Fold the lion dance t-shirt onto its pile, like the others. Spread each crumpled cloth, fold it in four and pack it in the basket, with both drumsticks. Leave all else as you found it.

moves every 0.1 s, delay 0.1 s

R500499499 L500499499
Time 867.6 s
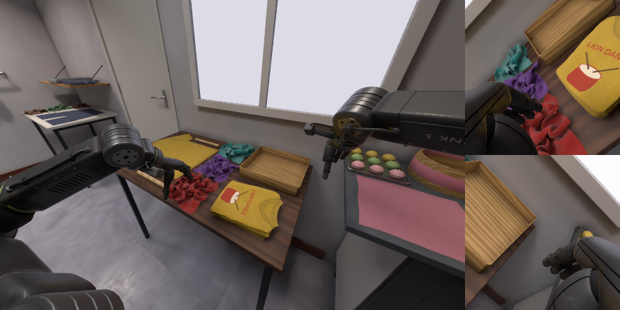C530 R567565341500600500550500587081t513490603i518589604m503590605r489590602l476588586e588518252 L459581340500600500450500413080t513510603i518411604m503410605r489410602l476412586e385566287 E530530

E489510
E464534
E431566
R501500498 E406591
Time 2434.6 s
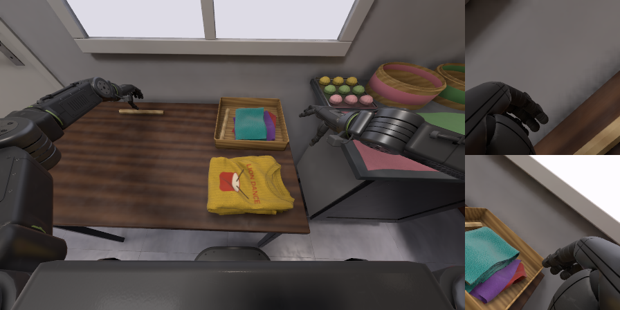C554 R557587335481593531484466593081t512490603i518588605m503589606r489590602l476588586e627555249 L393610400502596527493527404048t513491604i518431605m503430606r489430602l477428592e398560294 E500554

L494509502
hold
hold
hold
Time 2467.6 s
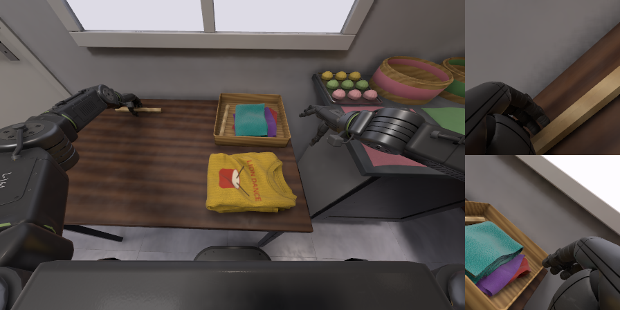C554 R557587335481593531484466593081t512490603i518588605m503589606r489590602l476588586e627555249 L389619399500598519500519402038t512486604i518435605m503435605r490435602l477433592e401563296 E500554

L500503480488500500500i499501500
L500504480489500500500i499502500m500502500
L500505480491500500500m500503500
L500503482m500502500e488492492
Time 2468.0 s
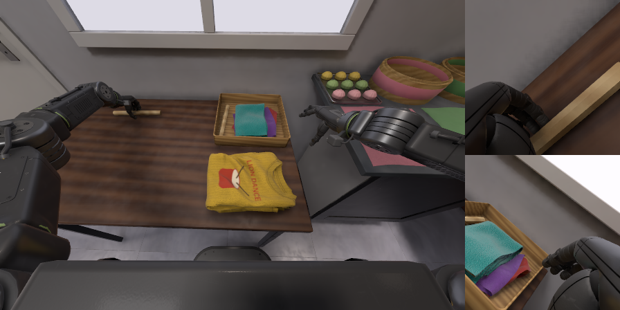C554 R557587335480593531484466593081t512490603i518588605m503589606r489590602l476588586e626555250 L389619393500600507500507400040t512486604i518433605m503434605r490435602l477433592e399561295 E500554

L500499484e487492491
L501498488m500499500e491491494
L501499491499500499500e495495496
L501499495i501500500e499498499
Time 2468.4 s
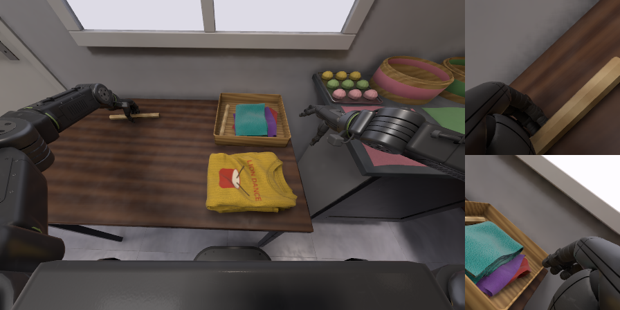C554 R557586335481593531484466593081t512490603i518588605m503589606r489590602l476588586e627555249 L389620388499600501500501400038t512486604i517436605m503436605r490435602l477433592e395558292 E500554

hold
hold
hold
hold
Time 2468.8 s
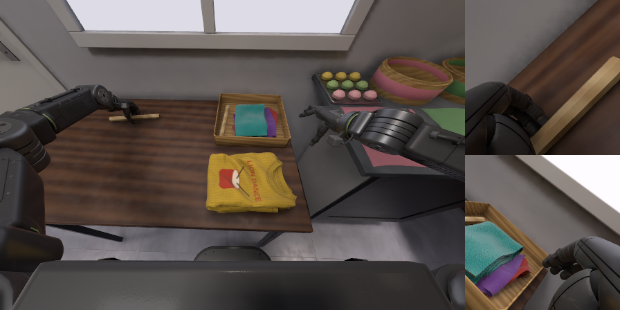C554 R557587335481593531484466593081t512490603i518588605m503589606r489590602l476588586e627555249 L389620386500600500500500400038t512486604i518435605m503435605r490435602l477433592e394558291 E500554

hold
Lt500499500i500502500m500502500r500501500l500502500
L500500500t500495500i500505500m500505500r500505500l500505500
Li500505500l500505500
Lt500496500i500506500m500505500r500505500l500505500
L500499500t500496500i500506500m500505500r500505500l500505500
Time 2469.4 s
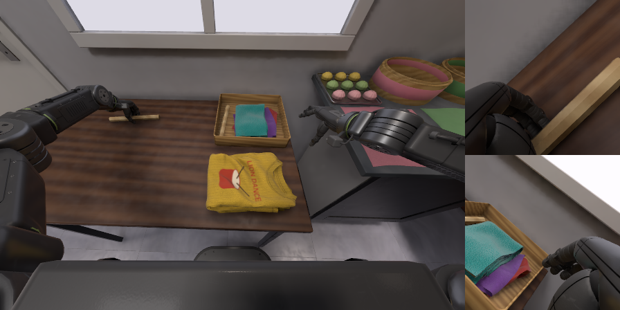C554 R557587335481593531484466593081t512490603i518588605m503589606r489590602l476588586e627555249 L389621387500600500500500400030t512482604i518440606m503439605r490439602l477438592e395558291 E500554

L500499501t500496500i500506500m500505500r500505500l500505500
Lt500496500i500506500m500505500r500505500l500505500
L501499500t500496500i500506500m500505500r500505500l500505500
Lt500496500i500506500m500505500r500505500l500505500
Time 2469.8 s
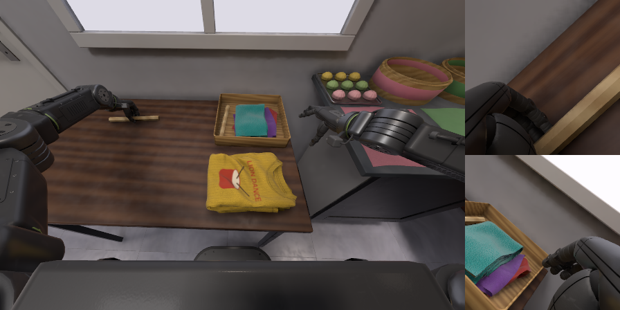C554 R557587335481593531484466593081t512490603i518588605m503589606r489590602l476588586e627555249 L389621387500600500500500400019t513478604i518446606m503446605r490445602l477444592e395559292 E500554

Lt500501500i500501499m500505500r500505500l500505500
Lt500499500i499502499m500501500r500505500l500505500
Lt501492498i499506498r500506500l500505500
Lt501485496i499508498m500501499r500504500
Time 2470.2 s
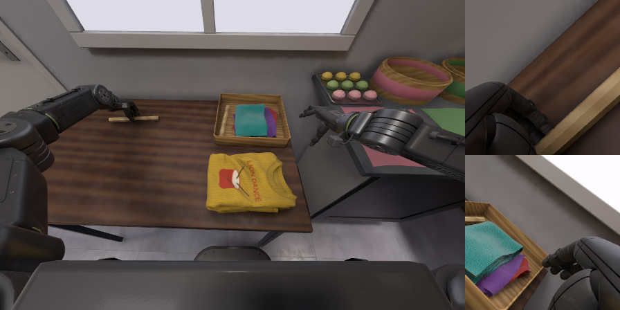C554 R557587335481593531484466593081t512490603i518588605m503589606r489590602l476588586e627555249 L389621387500600500500500400018t512479605i518448605m503449606r490450602l477450592e395558292 E500554

Lt502481494i500509497m500503498r500502499
Lt501483495r500504498
Li500509497l500501500
Li499510497r501503499
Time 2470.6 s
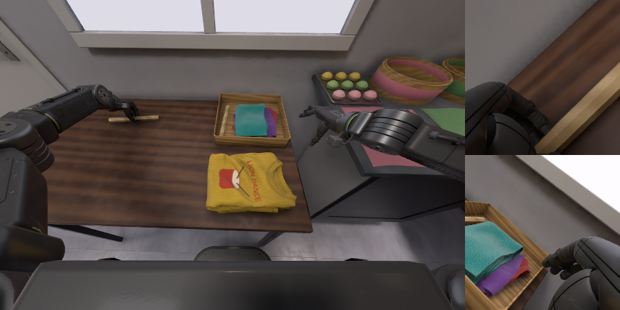C554 R557587335481593531484466593081t512490603i518588605m503589606r489590602l476588586e627555249 L389621387500600500500500400015t513477604i518449606m503449605r489451603l477453592e395558292 E500554

Lr501503499
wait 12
Lt499484495r500504498
hold
hold
hold
hold
hold
hold
hold
hold
hold
hold
L500498499
